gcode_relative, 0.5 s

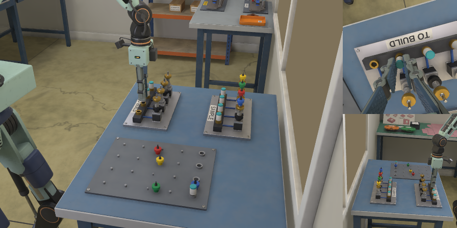R 405 325 65, 0 0 -100, -13 99 0, 15. Base. Camera 863 -750 673, -27 82 -51, 95 31 0

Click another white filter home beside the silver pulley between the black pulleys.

G91 G1 X0.0 Y0.2 Z-15.4 A0.0 B0.0 C0.0 S0.0
